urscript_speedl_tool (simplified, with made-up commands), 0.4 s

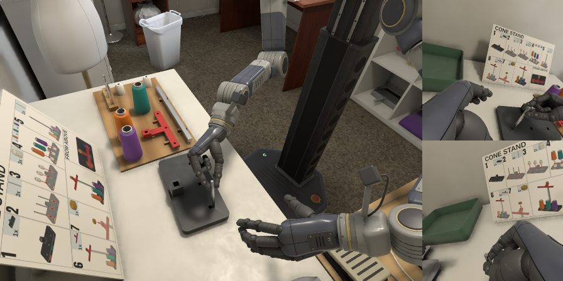R 19 543 381, 26 55 -79, -95 0 -31, 0, tips 16 39 124, 16 56 125, 6 45 63, -10 43 56, -22 42 51. L 125 492 279, -43 57 70, 85 0 52, 96, tips 15 12 123, 21 -106 124, 4 -106 125, -13 -107 122, -28 -104 102. Base. Camera 663, 2 72 69, 100 -3 0

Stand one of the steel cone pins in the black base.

right: speedl(in_tool([-0.003, 0.000, 0.005, 0.00, 0.01, 0.00]), a=5)
right: rq_move(255)
right: set_thumb([0.000, 0.000, 0.000])
right: set_index([0.000, 0.000, 0.000])
right: set_middle([0.000, 0.000, 0.000])
right: set_ring([0.000, 0.000, 0.000])
right: set_little([0.000, 0.000, 0.000])
left: speedl(in_tool([0.000, 0.000, 0.000, 0.00, 0.00, 0.00]), a=5)
left: rq_move(0)
left: set_thumb([0.000, 0.000, 0.000])
left: set_index([0.000, 0.000, 0.000])
left: set_middle([0.000, 0.000, 0.000])
left: set_ring([0.000, 0.000, 0.000])
left: set_little([0.000, 0.000, 0.000])
set_base([0.000, 0.000, 0.000])
